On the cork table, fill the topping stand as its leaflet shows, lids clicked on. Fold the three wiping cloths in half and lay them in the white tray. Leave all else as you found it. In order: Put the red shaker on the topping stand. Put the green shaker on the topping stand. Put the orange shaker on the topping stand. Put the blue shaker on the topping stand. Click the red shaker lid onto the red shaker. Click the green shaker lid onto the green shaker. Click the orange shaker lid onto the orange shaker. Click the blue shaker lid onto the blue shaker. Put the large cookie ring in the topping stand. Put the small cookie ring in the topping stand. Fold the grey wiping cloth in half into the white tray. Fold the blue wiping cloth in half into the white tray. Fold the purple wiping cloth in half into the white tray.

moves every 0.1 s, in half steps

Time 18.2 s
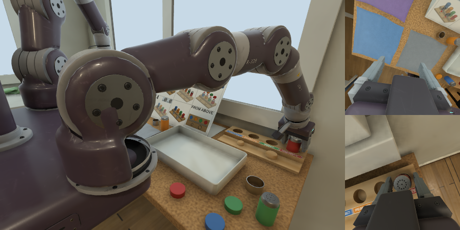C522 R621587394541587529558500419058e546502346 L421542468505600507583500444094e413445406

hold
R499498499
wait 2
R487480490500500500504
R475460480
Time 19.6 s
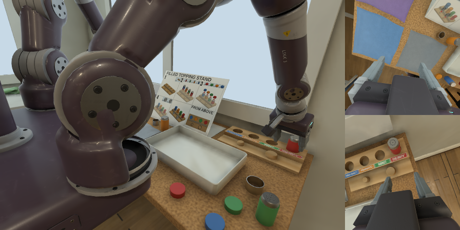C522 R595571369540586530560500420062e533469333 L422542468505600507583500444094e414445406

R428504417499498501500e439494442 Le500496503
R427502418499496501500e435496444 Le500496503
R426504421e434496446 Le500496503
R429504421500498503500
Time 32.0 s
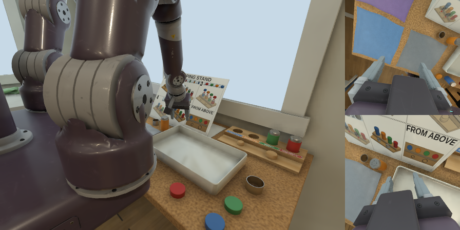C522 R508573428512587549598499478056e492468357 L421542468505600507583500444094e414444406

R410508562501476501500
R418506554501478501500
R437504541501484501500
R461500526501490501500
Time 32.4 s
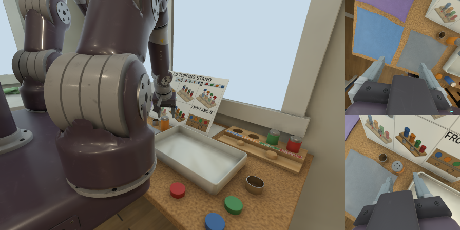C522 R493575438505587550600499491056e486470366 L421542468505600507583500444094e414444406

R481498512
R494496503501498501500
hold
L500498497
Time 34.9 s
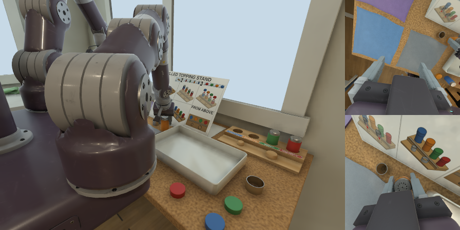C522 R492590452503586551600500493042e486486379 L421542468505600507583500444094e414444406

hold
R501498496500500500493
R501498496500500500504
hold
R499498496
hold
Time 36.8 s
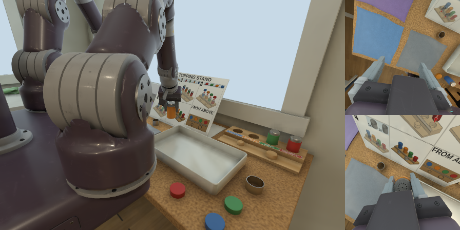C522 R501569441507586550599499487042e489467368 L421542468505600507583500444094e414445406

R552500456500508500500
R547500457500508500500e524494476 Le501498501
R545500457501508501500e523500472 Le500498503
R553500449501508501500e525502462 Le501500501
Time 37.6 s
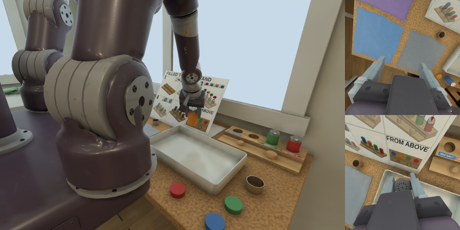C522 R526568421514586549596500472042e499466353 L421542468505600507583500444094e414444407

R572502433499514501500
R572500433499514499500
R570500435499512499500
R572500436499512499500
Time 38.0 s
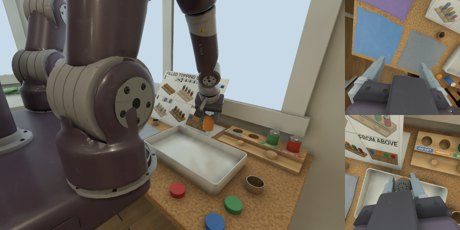C522 R541568408518586548593500464042e504466344 L421542468505600507583500444094e414444407

R572500436497514500500
R577502448497516500500
R583504468500516500500
R585506496500516500500
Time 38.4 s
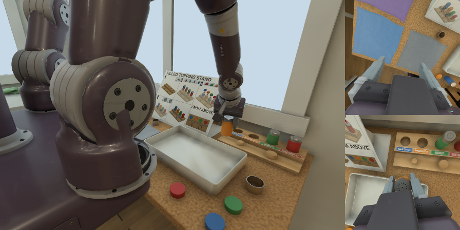C522 R558569400523586546589500454042e511467340 L421542468505600507583500444094e414444407

R584508521499518499500
R584508538499518499500
R583508545501516499500
R583508545501516499500
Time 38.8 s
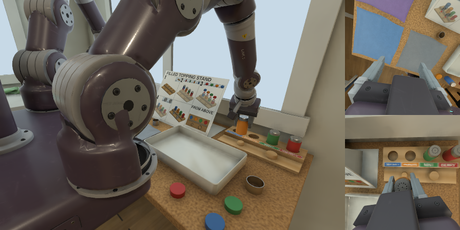C522 R575571407528586542583500444042e523470349 L421542468505600507583500443094e414444407

R581508544501518499500
R577514545501516499500
R571524548501512499500
R557530542
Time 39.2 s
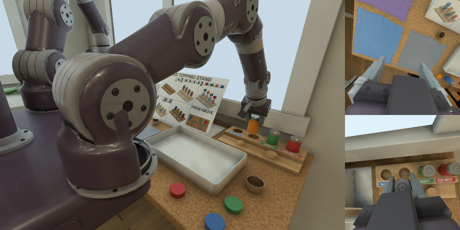C522 R591575417532586539577500436042e531482355 L421542468505600507583500444094e414444406

R539530532501504499500
R518520519
R504510507
hold
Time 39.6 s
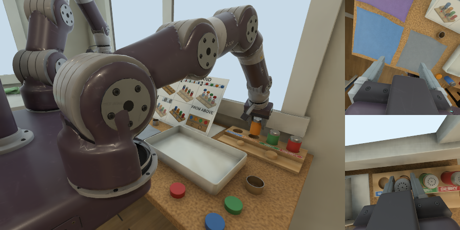C522 R595578420533586539576500435042e534491357 L421542468505600507583500444094e413444406

hold
hold
hold
R499502499
R499506499
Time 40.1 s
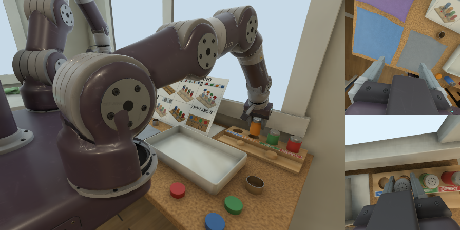C522 R595579421533586539576500435042e534492358 L421542468505600507583500444094e413444406

R500512500497500500500
R500514500
R500516500
R499516499
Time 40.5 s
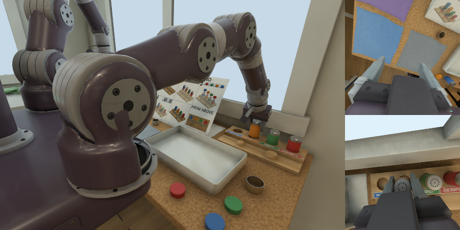C522 R595582421533587538576499435042e534495359 L421542468505600507583500444094e414444406

R499512499
R499508499
hold
hold
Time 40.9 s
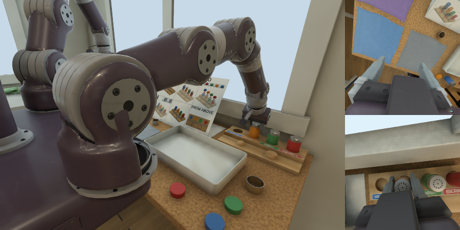C522 R595584421533587538576499435042e534496359 L421542468505600507583500444094e413444406

hold
R499502496
R499506496501500501500
R499510496
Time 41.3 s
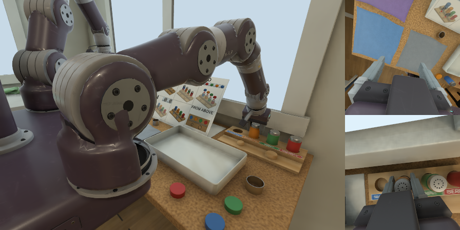C522 R595585421533587538576500435042e534497359 L421542468505600507583500444094e414444406

R499508496
R499504496
hold
hold
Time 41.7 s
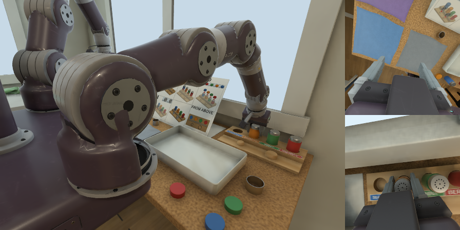C522 R595587421532587538576500435042e535498359 L421542468505600507583500444094e413444406

hold
hold
R500498497500500500514
hold
hold
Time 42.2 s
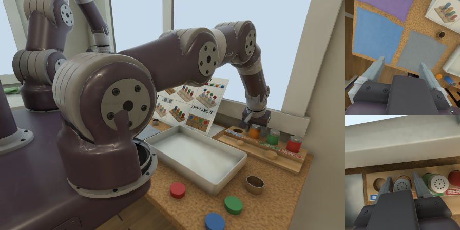C522 R595587421532587538576500435056e535498359 L421542468505600507583500444094e413444406

hold
R499498499
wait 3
R489480486500500500503
R476460470
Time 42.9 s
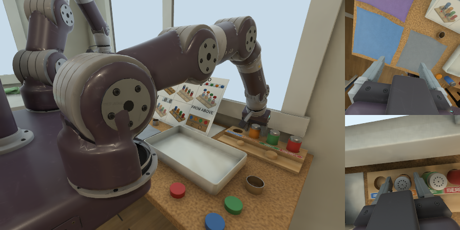C522 R594584419533587538576500435059e534496359 L422542468505600507583500444094e413444406

R463440455
R450432448499496501500
R433444445499486501500
R419466448499478501500
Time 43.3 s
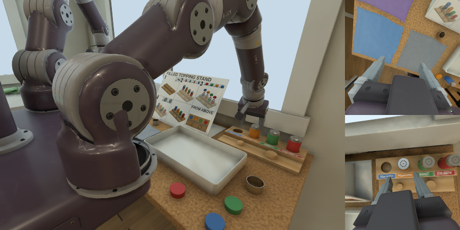C522 R582573410530586540580500440059e529477353 L421542468505600507583500444094e413444407

R413486453499472501500
R412498457499468501500
R410504459500466503500
R407504459500464503500
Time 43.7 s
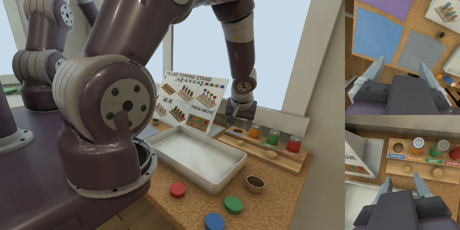C522 R564572402521586546591500459059e521469345 L421542468505600507583500444094e414444407

R407504459499464501500
R409504460499466501500e465484470
R409504460500466503500
R410504462500466503500
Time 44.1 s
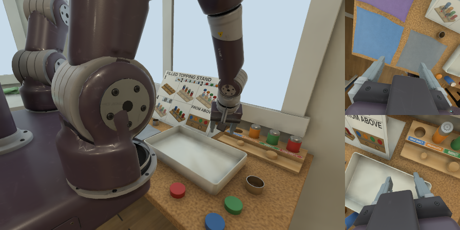C522 R546573394509587549598500482059e513467338 L421542468505600507583500444094e414444407

R409502460500466503500
R410502459499466501500
R410502459499466501500
R409502460500466503500
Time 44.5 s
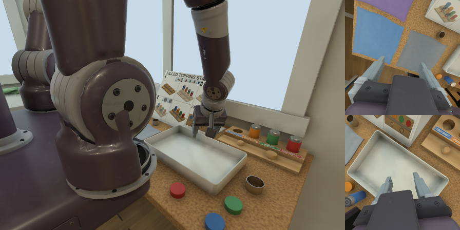C522 R528573387498587550600500505059e505465332 L421542468505600507583500444094e414444407

R410504459500464503500e472490480
R410504459500464503500e480484491 Le501500501
R410502459500466500500e480484494
R410502459500466500500e480482497 Le500500500
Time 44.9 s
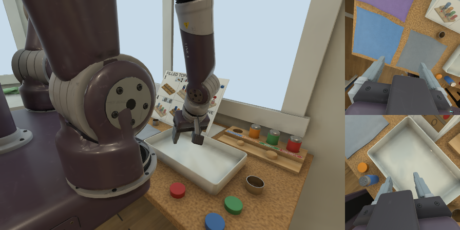C522 R509574379486587548596499529059e499462328 L421542468505600507583500444094e414444407

R410500459500466503500e480486497
R410502459500464503500e480488497
R412502457500464503500e479490498 Le500498503
R414502457499466501500e479490501 Le500502500
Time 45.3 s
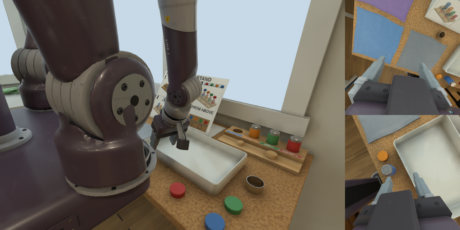C522 R491574371475587543586500551059e494459327 L421542468505600507583500444094e414444407

R430502465499474501500e479496498
R451500475501480501500e486498500
R473498487e496500504
hold
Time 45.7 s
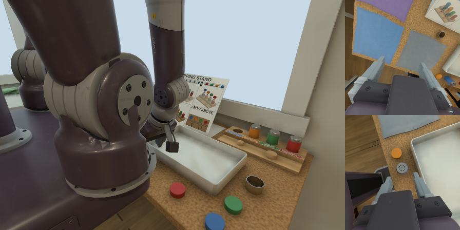C522 R482575367470587540580500561059e491458327 L421542468505600507583500444094e414444407

hold
R500500497
R499502499
R496510504
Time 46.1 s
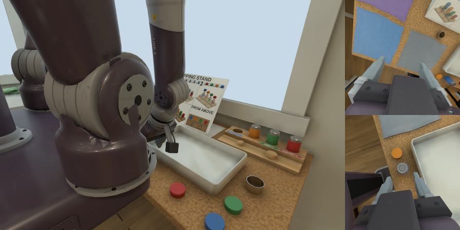C522 R482575367470587540580500561059e491459327 L421542468505600507583500444094e414444407

R491520511
R486534517
R484542521
R481546524500500500500
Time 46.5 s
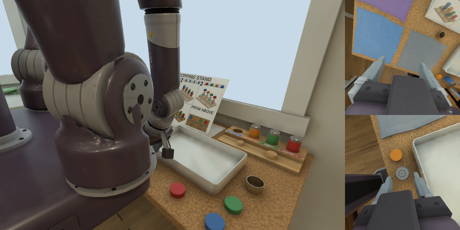C522 R479583372470587539579500561059e490465332 L421542468505600507583500444094e414444407

R481544524
R484536518
R491524511500500500500
R496510504
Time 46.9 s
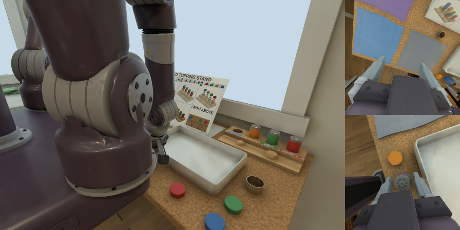C522 R476590376469587539579501561059e489473337 L421542468505600507583500444094e414444407

hold
hold
hold
R501500499500500500493
hold
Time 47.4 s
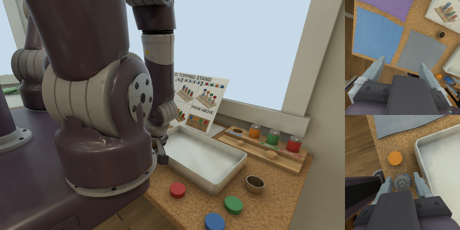C522 R476590376469587539579501561057e489473337 L421542468505600507583500444094e414444407

hold
R499498499501500501493
hold
R500498497500500500493
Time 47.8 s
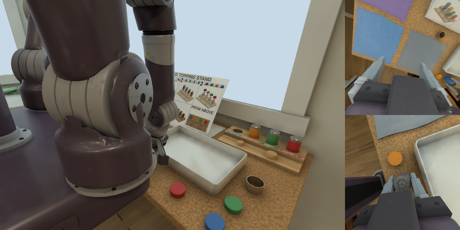C522 R476590376469587539579501561045e489473337 L421542468505600507583500444094e414444407

hold
R500500497500500500493
hold
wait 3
R501478499
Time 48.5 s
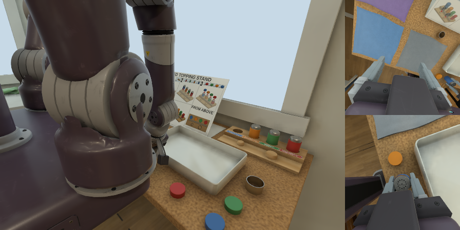C522 R476590376469587539579501561041e489473337 L421542468505600507583500444094e414444407

R504456499e499458490 Le500502500
R507430499501500499500e498438480 Le500504500
R511418497
R530424505500508500500
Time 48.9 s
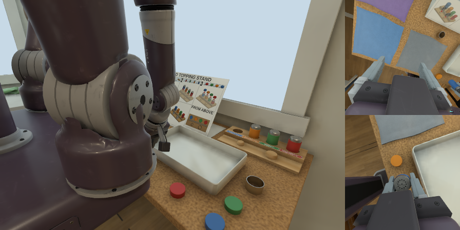C522 R478577375470587540580500561041e488462332 L421542468505600507583500444094e414444407

R549440514500518500500
R567466524500524500500
R577484531501530499500
R583496531501532499500
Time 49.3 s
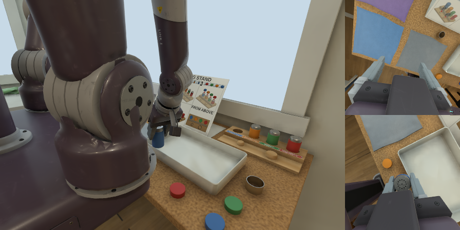C522 R490569379476587544588500547041e492455331 L421542468505600507583500444094e414444407

R583496531501534499500
R584496530501534499500
R583496528501532499500
R583496528500532500500
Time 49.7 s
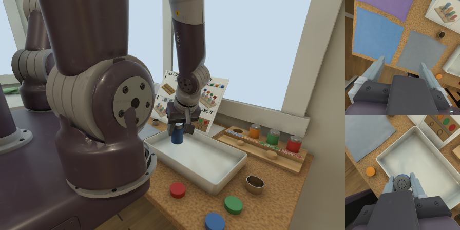C522 R507569386487586548597500526041e498457333 L421542468505600507583500444094e414444407

R583496528499534499500e532504522 Le499500499
R584496530500534497500
R583496528501532499500
R584496527501534499500
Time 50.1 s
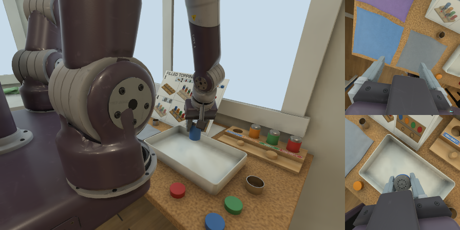C522 R524569392498587550600501504041e505458337 L421542468505600507583500444094e414444407

R584496527500534497500
R584496527500534497500
R584494530501532499500
R583496537501532499500
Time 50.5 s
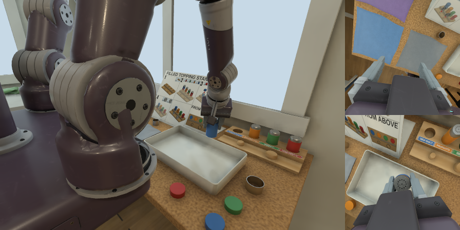C522 R541569398509587549598501480041e511460341 L421542468505600507583500444094e414444407

R583498545500530497500
R577502554500526497500
R571504562501522499500
R570504566503522497500
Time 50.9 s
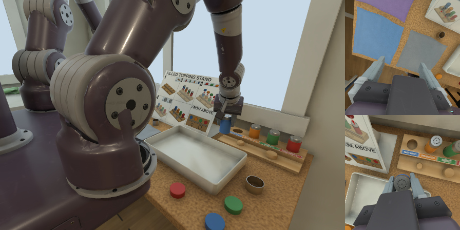C522 R557570408518587545593500463041e518465350 L421542468505600507583500444094e414444407

R568504568503520497500
R568504571503520497500
R567506569501520499500
R562514568501518499500
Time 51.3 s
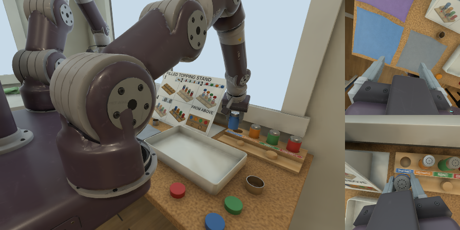C522 R571572422524587542587500450041e523476358 L421542468505600507583500444094e414444406

R557524562503512497500
R543528547503506497500
R528522532
R512512516
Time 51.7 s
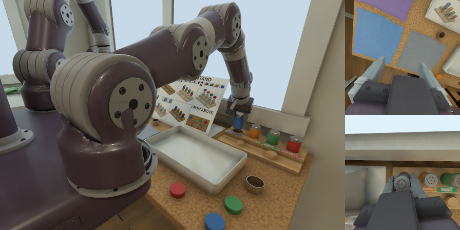C522 R580578432527587541584500445041e527490363 L421542468505600507583500443094e413444406

hold
hold
hold
R500502497
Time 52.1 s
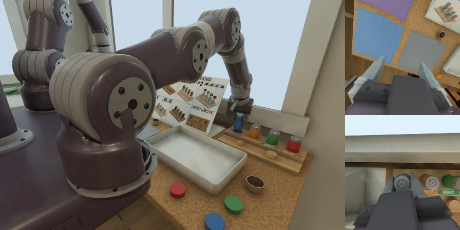C522 R580578433528587542584500445041e527491364 L421542468505600507583500444094e413444406

R501506499
R501510499500502500500
R500512497
R500514497
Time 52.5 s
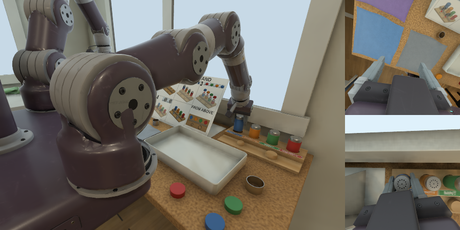C522 R581581433528587541583500444041e527493364 L421542468505600507583500444094e414444406

R500512497
R500510497
R500506497
R500502497
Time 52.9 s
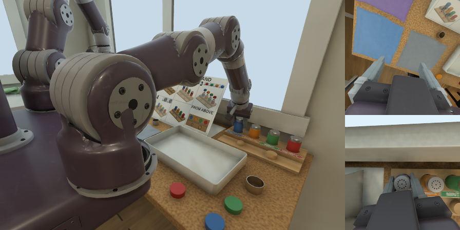C522 R581584433528587541583500444041e528495365 L421542468505600507583500444094e413444406

hold
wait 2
R497504497
R497508497501500501500
R497510497
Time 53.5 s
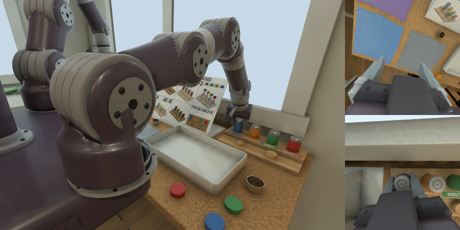C522 R580585433528587541583500445041e528496365 L421542468505600507583500444094e414444406

R500508497
hold
R500500497
hold
hold
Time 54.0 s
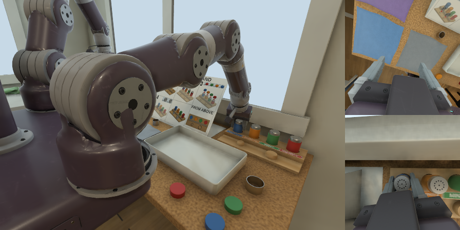C522 R580586433527587542583500444041e528497365 L421542468505600507583500444094e414444406

R500498497500500500515
hold
hold
hold
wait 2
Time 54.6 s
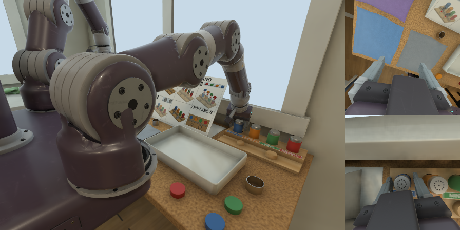C522 R581586433527587542583500444056e528497365 L421542468505600507583500444094e414444406

R490482484501498499504
R481462469
R470440451
R459432440499496501500
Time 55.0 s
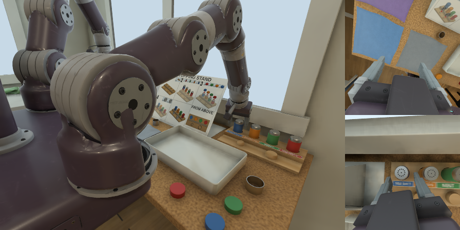C522 R576578426528586543584500445060e526486362 L421542468505600507583500444094e414444406

R452446433499488501500
R448472428499482501500
R448492428499476501500
R449502433499474501500
